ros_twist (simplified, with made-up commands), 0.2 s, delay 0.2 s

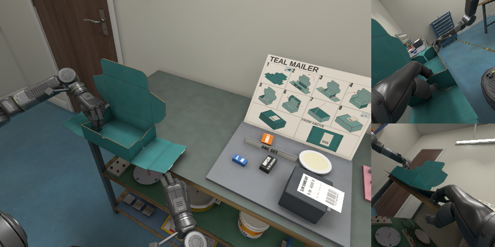R 448 -277 779, 56 66 -50, 33 37 87, 35, tips 15 22 124, 24 72 125, 6 71 125, -10 40 66, -22 39 60. L 513 106 836, -17 -31 -94, 2 95 -31, 0, tips 17 -44 122, 25 -54 126, 8 -57 127, -10 -43 56, -22 -42 51. Base. Camera 82 -540 1441, 67 36 -65, 49 -87 3

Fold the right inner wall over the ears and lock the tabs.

right_twist: {linear: {x: 0.066, y: 0.108, z: 0.174}, angular: {x: -0.21, y: 0.14, z: 0.43}}
right_gripper: {position: 0.035}
right_thumb: {thumb_x: 0.000, thumb_y: 0.000, thumb_z: 0.000}
right_index: {index_x: 0.000, index_y: 0.000, index_z: 0.000}
right_middle: {middle_x: 0.000, middle_y: 0.000, middle_z: 0.000}
right_ring: {ring_x: 0.000, ring_y: 0.000, ring_z: 0.000}
right_little: {little_x: 0.000, little_y: 0.000, little_z: 0.000}
left_twist: {linear: {x: -0.001, y: -0.002, z: 0.001}, angular: {x: 0.00, y: 0.00, z: 0.00}}
left_gripper: {position: 0.000}
left_thumb: {thumb_x: 0.000, thumb_y: 0.000, thumb_z: 0.000}
left_index: {index_x: 0.000, index_y: 0.000, index_z: 0.000}
left_middle: {middle_x: 0.000, middle_y: 0.000, middle_z: 0.000}
left_ring: {ring_x: 0.000, ring_y: 0.000, ring_z: 0.000}
left_little: {little_x: 0.000, little_y: 0.000, little_z: 0.000}
cmd_vel: {linear: {x: 0.000, y: 0.000}, angular: {z: 0.00}}
